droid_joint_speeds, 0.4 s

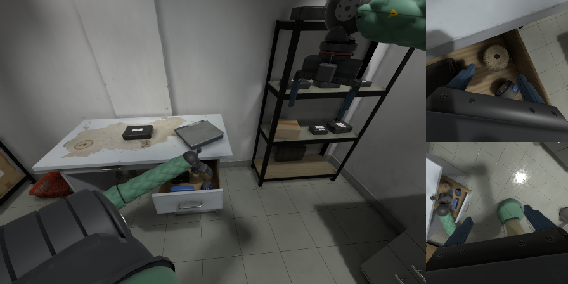R joints 108 18 -83 104 -70 97 -92, 630 124 684, 0 0 -100, 0 -100 0, 110. L joints -8 49 0 106 36 -63 25, 670 596 115, 53 9 -85, 17 -99 0, 90. Torso joints 680. Camera 129 62 876, 62 52 -58, 64 -77 0

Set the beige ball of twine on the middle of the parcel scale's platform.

[0.00, 0.00, 0.00, 0.00, 0.00, 0.00, 0.00, 0.00, 0.10, -0.05, -0.08, -0.15, -0.02, 0.06, -0.06, 0.18, 0.000]
